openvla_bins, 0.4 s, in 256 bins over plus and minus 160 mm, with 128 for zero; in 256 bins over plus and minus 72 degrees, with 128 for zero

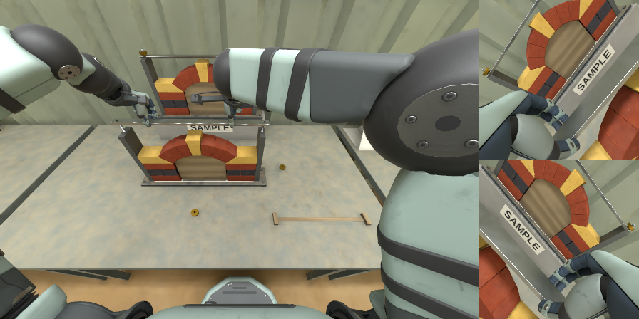R -25 -123 505, -2 65 76, 1 -76 65, 19, tips 12 21 104, 20 52 105, 5 53 105, -9 36 47. L -282 -123 503, -2 65 76, -1 76 -65, 19, tips 13 -23 104, 20 -55 105, 5 -55 105, -8 -36 46. Base. Head 0 48. Camera 604, 0 -67 -74

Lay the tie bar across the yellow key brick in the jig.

127 126 130 124 129 127 13 128 128 128 128 128 128 128 127 127 128 129 128 126 128 131 124 128 128 13 128 128 128 128 128 128 128 128 128 128 128 128 128 128 128 128 128
